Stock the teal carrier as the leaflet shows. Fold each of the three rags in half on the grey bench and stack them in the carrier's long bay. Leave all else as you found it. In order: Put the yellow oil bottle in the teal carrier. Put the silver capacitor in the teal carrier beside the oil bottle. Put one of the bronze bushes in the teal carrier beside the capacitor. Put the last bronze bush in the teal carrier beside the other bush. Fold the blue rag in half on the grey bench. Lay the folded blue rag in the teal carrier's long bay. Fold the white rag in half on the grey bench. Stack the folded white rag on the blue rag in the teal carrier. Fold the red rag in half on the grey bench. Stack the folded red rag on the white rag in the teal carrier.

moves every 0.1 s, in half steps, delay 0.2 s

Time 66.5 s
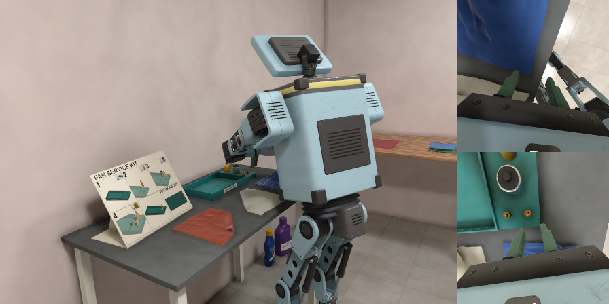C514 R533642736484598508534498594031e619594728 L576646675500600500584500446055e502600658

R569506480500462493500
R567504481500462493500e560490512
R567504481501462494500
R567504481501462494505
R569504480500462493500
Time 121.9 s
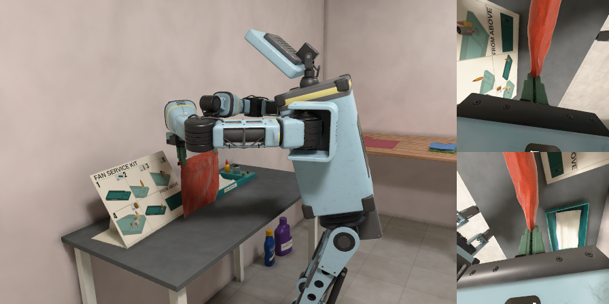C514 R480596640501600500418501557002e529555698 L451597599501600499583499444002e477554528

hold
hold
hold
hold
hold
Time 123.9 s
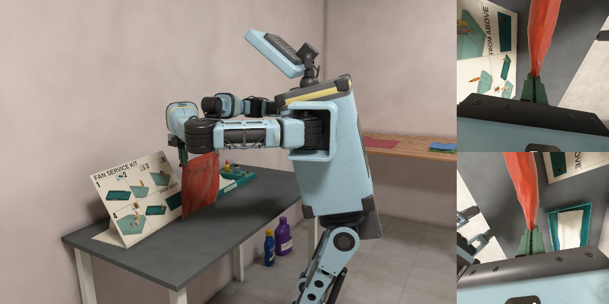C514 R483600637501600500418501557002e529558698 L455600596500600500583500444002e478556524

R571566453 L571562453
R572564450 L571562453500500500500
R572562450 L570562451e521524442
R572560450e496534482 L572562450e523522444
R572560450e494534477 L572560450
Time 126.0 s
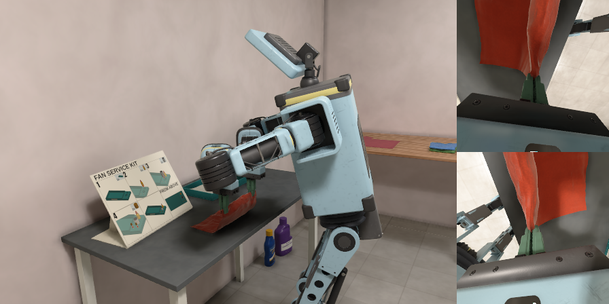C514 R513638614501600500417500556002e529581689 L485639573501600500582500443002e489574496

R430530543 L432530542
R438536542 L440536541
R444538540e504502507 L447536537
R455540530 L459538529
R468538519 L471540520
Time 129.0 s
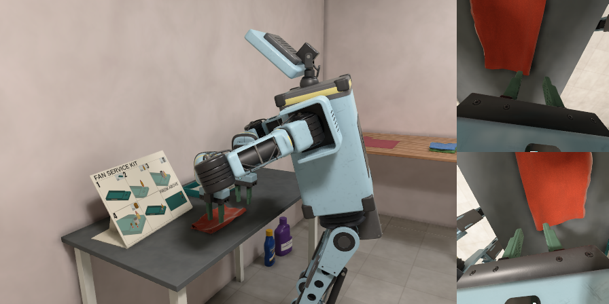C514 R511646615500600501418499557041e530584690 L483646572500600500582500443042e489577497

R498514505501494504500 L494514506501502504500
R492528509503490508500 L490528514505506509500
R491536511505488509500 L490534514505506509500
R492538509505488509500 L491536511504504507500
R496538506 L494534506
R497534503 L497530503503502501500
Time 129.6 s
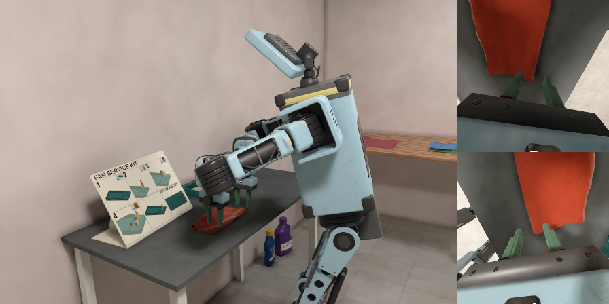C514 R509653618494600504413493549041e531587690 L480653575494600504580507441042e489580499

R499522503 L499520503
R500510500 L500512500
R499506498 L500506500
R500506500500500500490 L500506500500500500490
R496506501 L497502503
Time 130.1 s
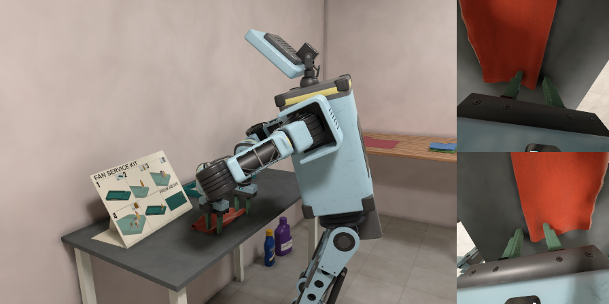C514 R509659618493600504413492549041e532589689 L480658576494600505580508440042e490583500

R491504505500500500482 L489500506500500500485
R482504510 L488500508
R486502509500500500489 L488500508500500500490
R486502509 L488502508
R486504509503502501494 L488504508501500502494
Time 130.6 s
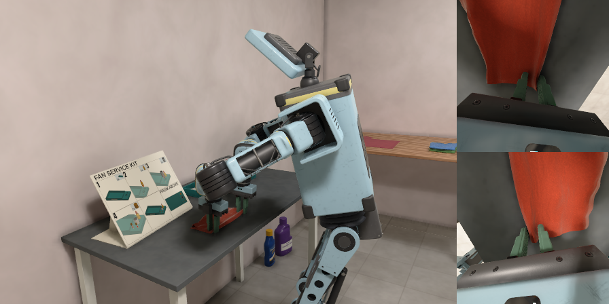C514 R507659619493600503413493548011e532589690 L478658577494600504580507440011e489583501

R486504509503502501494 L488504508501500502494
R488504508500500500500 L488504508500500500500
hold
hold
R495504504
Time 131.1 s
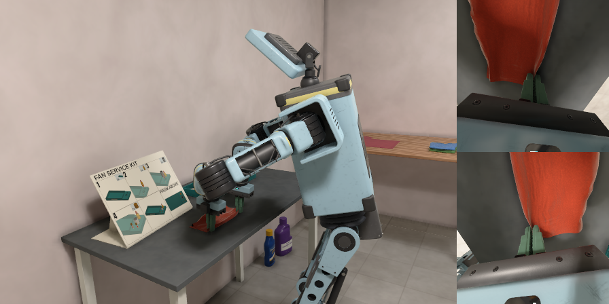C514 R505659620493600503413493549003e532588690 L476658578494600504580507440003e488583503

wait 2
R495482504 L496484501
R496460506 L495462504
R497444510 L499446509500498500500
R500438519 L505442515
R500432538499496498500 L507434532499494498500
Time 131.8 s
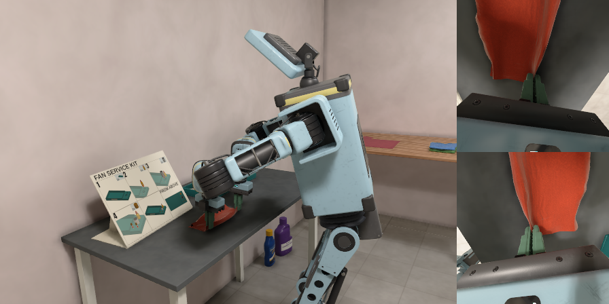C514 R504653621493600503413492549003e532585692 L475653579494600505580508440003e487581503

R498430558499494496500 L510430547497488497500
R496428569498496494500 L512428561497486497500
R497430573498496494500 L514428565499484496500e473472564
R497430573499494496500 L514428565498484494500
R497430571499494496500 L513428563498486494500
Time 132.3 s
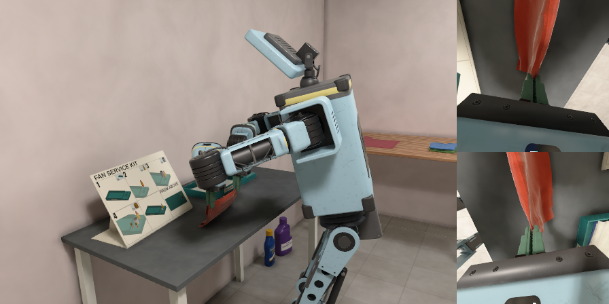C514 R503632637496600502411496545003e537573706 L478633592496600503586505449003e482575515

R498434568498494494500e534454545 L512434559497488497500
R497442560 L510442554497488497500
R498456545501498497500 L507458540499492498500
R500472530501498497500 L505472526499494498500
R499486515 L504486511
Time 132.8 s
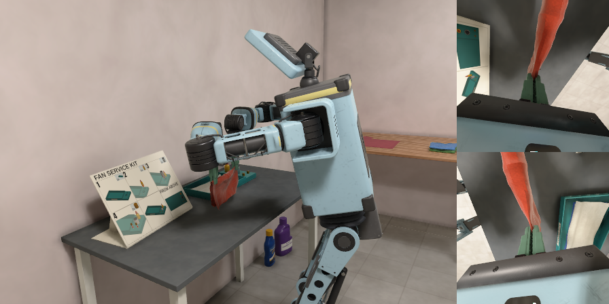C514 R503617652498600500409498542003e546563718 L481617607499600500591501458003e478568531

hold
hold
hold
hold
R500500500
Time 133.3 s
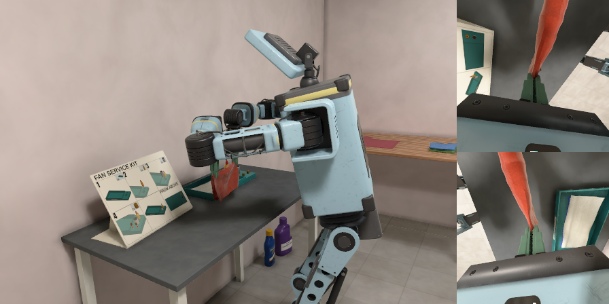C514 R503614655499600501409499541003e547562719 L482614609500600500592500460003e477567533

B502497494
B508490479
B515481462
L497502510 B520476451
B521475450
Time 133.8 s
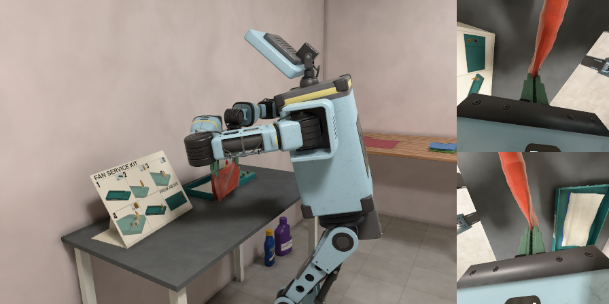C514 R504614661499600501410499545003e553562726 L482614615500600500590501456003e472567544

B517479459
B509488476
hold
hold
hold
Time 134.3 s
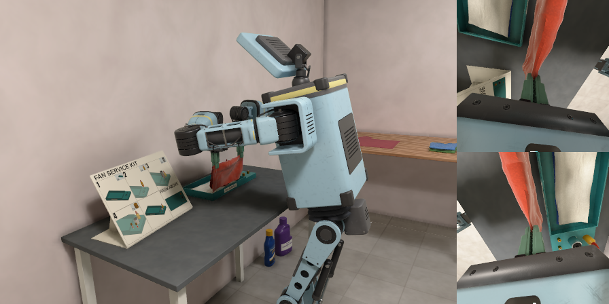C514 R510614687499600500418499557003e566562740 L481614645500600499583500444003e464567570

hold
hold
hold
hold
hold
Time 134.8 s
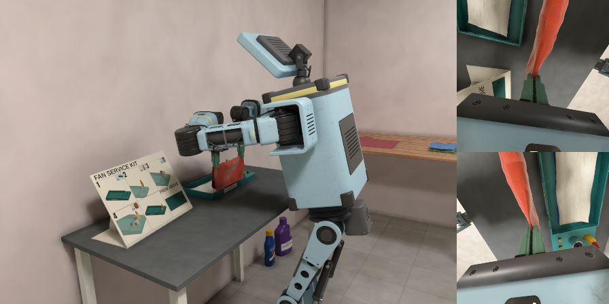C514 R510614685499600501417499556003e565562739 L481614643500600500583500444003e464567569

hold
hold
hold
hold
hold
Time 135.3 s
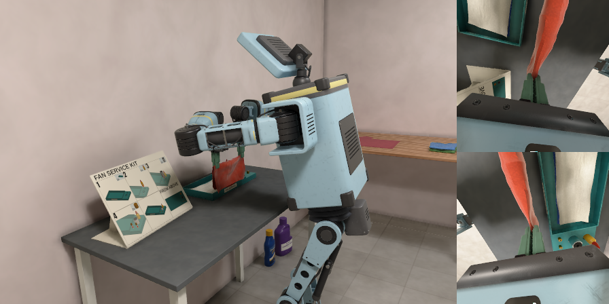C514 R510614685499600501418499557003e565562739 L481614643500600500583500444003e464567569

hold
R485502522503500505500 L485502522503500505500
R468502545508500510500 L467502548509500511500
R454504569510500515500 L454504569511500517500
R444504584512498518500 L445506583512500518500
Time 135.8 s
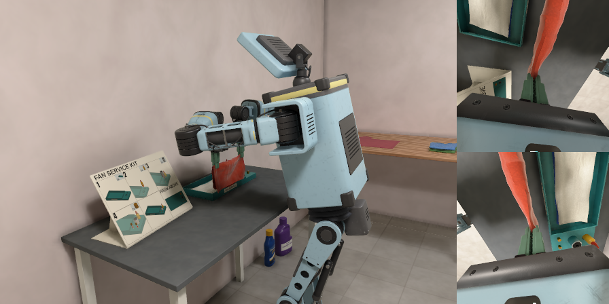C514 R508614688497600503418496556003e566562740 L479614646497600502583503444003e464567572

R439506589513498520500 L439506589513500520500
R439506589514500522500 L438504590514500522500
R439504589514500522500e513496507 L439504589514500522500
R439504589513498520500 L441504588514500522500
R438506587514498522500 L440508586515500524500e524496555
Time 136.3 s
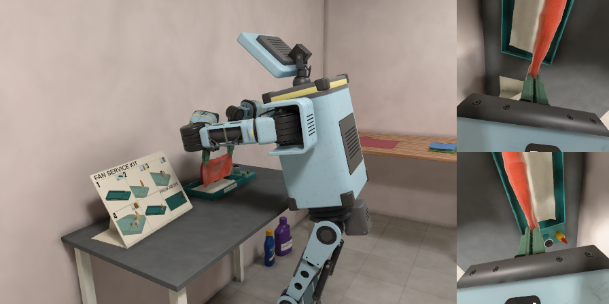C514 R493616710480597514420475554003e571562742 L464616668480597513581524446003e468566587

R443514579513498520500 L443516579514500522500
R459536555508500514500 L461538554510500513500
R480562525 L484562525
R507568496500500500500 L510568497502500499500
R530560479498500497500 L532560480498500497500
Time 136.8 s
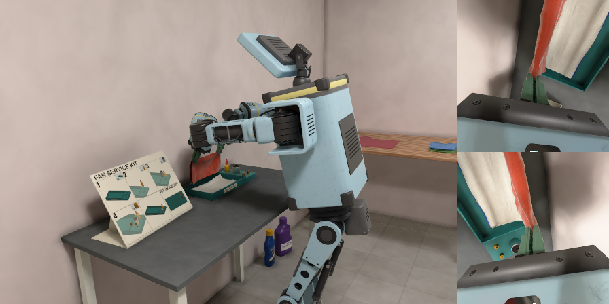C514 R479622730465591523424459551003e571567742 L451622687465591522576541450003e475570599

R544554471497500495500 L543552470498500497500
R549554468497500495500e519516505 L547552469497500495500
R548552467495500496500 L547552469497500495500
R546552468495500496500 L545552470497500495500e497522483
R544548471497500495500 L541546470497500495500
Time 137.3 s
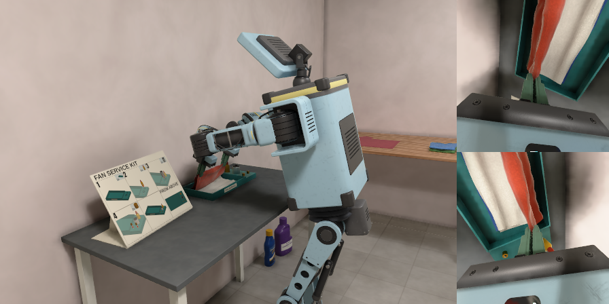C514 R489639723469593521423463551003e576572743 L461639680469593521577537449003e474579593

R538542474 L537540475
R530534479499500498500 L530534479
R522526486499500498510 L524528485499500498510
R511512491 L512512493
R503502498500500500516 L505502497500500500516
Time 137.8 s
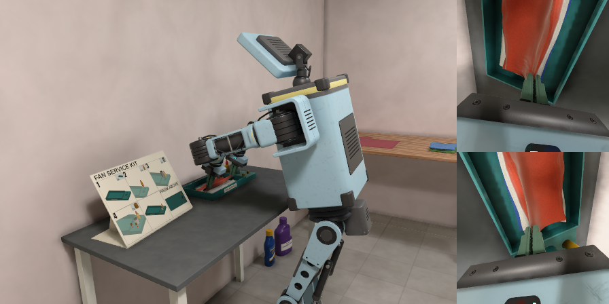C514 R498649717471594519422466552003e579578743 L470649674471594519578535448003e474584590

R500496500 L500496500
R500496500 L500496500
R500496500 L498496501
R500498500
hold
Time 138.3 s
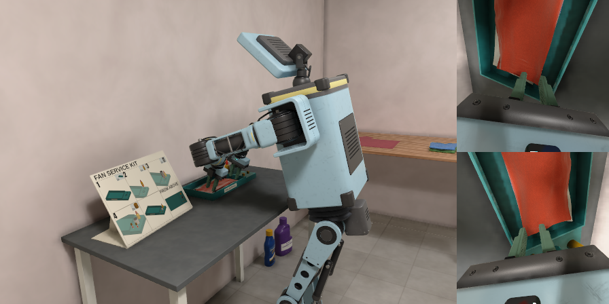C514 R499649716472594519422466552026e580577743 L471649674471594519578535448026e474584589

hold
R504472495 L505474497
R511442491500500500503 L510448492499500498503
R524422485497502499500 L512424477
R537422477495506496516e514460513 L514422460498496497513
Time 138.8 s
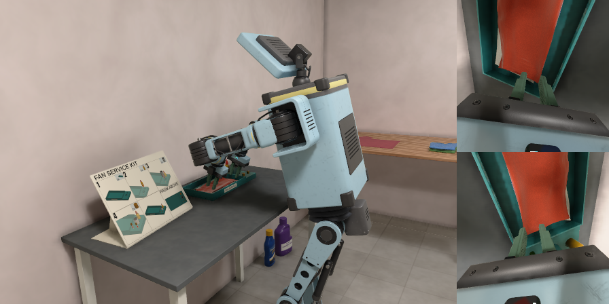C514 R501641715471594519422466552029e581575744 L472642673472594519578534448029e473581589

R546436468490514490500 L513438433495490491500e473466451
R555458463483524482517 L511462409492486486509e474478432
R561474457481528478500 L507478398491484484500e479490420
R563478453482528480515 L505486394491482484510e482494414
R563480456483526482500 L507488393493482483500
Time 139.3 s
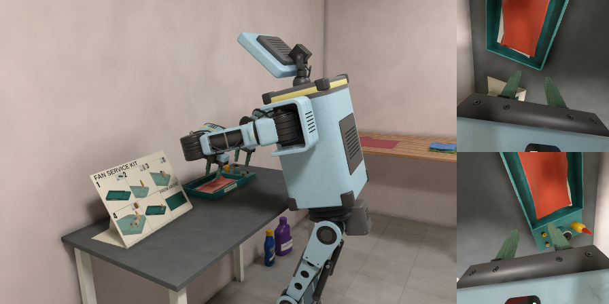C514 R515628705487599511429483569067e584568746 L475629651479597512586524456055e466574573

R560482460483524482506 L509488392492484482510
R544486469487518484500 L506486391490484483500
R529492477490512490500 L507488393491484484509
R514496488 L506488400492484486500
R505498497499502498500 L508490411492486486503
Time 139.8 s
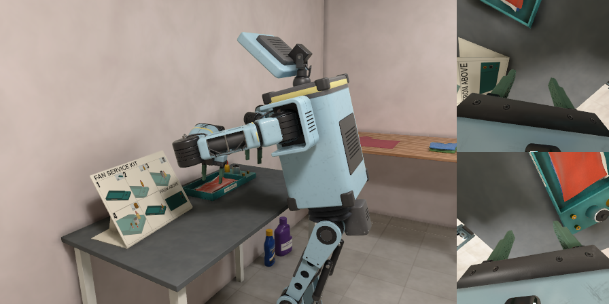C514 R527624697499600500441500581080e586567747 L477625625492600504594509467077e464573548

L506492433493490488500
L503494455495494491500
L501498477498496497500
L501500493
hold
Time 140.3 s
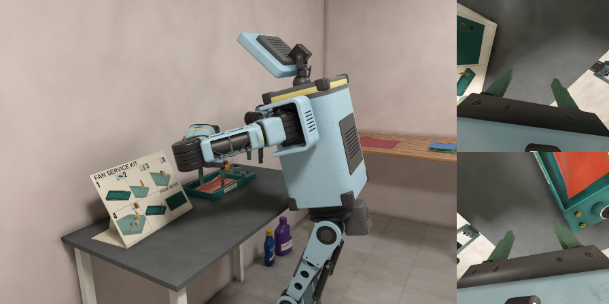C514 R528624696500600500441500581080e586567747 L479623609500600500597500475080e467571534

hold
hold
hold
hold
hold
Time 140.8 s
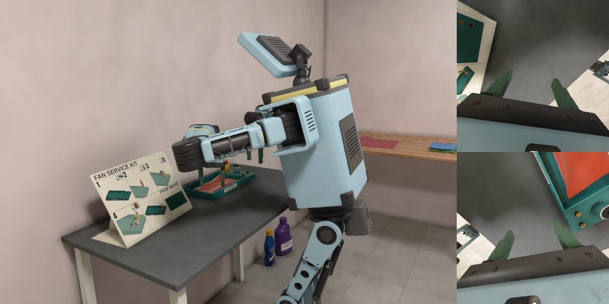C514 R527624697500600500441500581080e586567747 L479623609500600500597500475080e467571534

hold
hold
hold
hold
hold
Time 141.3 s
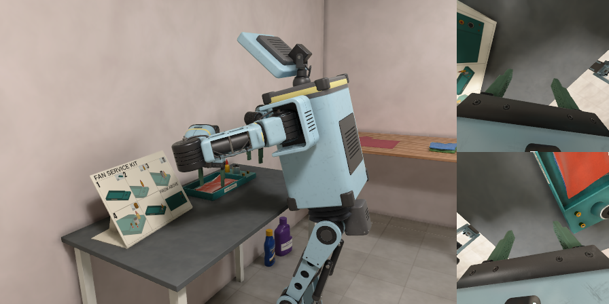C514 R527624697500600500441500581080e586567747 L479623609500600500597500475080e467571534

done
